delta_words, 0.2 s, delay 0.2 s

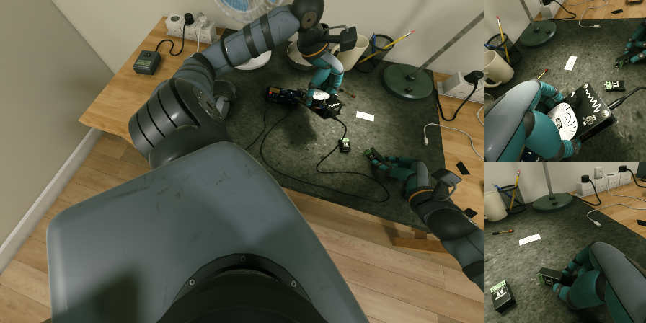R 419 466 177, -36 71 61, 85 -3 53, 3, tips 19 37 124, 15 64 126, 6 45 62, -10 43 55, -22 42 50. L 225 380 342, 0 94 -34, -92 -14 -38, 41, tips 15 -14 124, 21 -74 125, 4 -66 124, -12 -70 121, -27 -81 109. Camera 483, 0 93 36, 100 0 0

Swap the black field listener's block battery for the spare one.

R down 1 tipaway 0 open 5t501496500i500502499m500500500r500500501l501500500 L right 0 close 15t500467493i499516497m500501503r500504499l500502500
